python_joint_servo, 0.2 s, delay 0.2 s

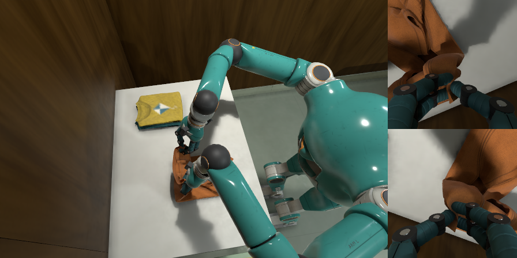R joints 123 55 -68 95 -96 87 125, 604 -70 935, 35 9 -93, -53 84 -12, 0, tips 0 -5 142, 12 7 145, -12 8 145. L joints 127 55 -73 95 -94 85 126, 602 63 934, 35 -9 -93, 53 84 12, 0, tips 0 6 142, 12 -7 144, -12 -8 144. Torso joints 332. Base. Camera 587 301 1660, -4 -52 -85, -99 11 -2
right.servo_j([2.154, 0.963, -1.192, 1.665, -1.678, 1.519, 2.185])
right.gripper.move(0.000)
right.move_thumb(0.000, -0.005, 0.142)
right.move_index(0.012, 0.007, 0.145)
right.move_middle(-0.012, 0.008, 0.145)
left.servo_j([2.217, 0.956, -1.279, 1.652, -1.634, 1.478, 2.191])
left.gripper.move(0.000)
left.move_thumb(0.000, 0.006, 0.142)
left.move_index(0.012, -0.007, 0.144)
left.move_middle(-0.012, -0.008, 0.144)
torso.move(0.332)
base.move(0.000, 0.000, 0.000)

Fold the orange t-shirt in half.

right.servo_j([2.094, 1.024, -1.208, 1.903, -1.787, 1.476, 2.355])
right.move_thumb(0.000, 0.010, 0.134)
right.move_index(0.012, -0.006, 0.138)
right.move_middle(-0.012, -0.007, 0.138)
left.servo_j([2.167, 1.013, -1.301, 1.895, -1.759, 1.432, 2.376])
left.move_thumb(0.000, -0.008, 0.134)
left.move_index(0.012, 0.005, 0.138)
left.move_middle(-0.012, 0.004, 0.138)
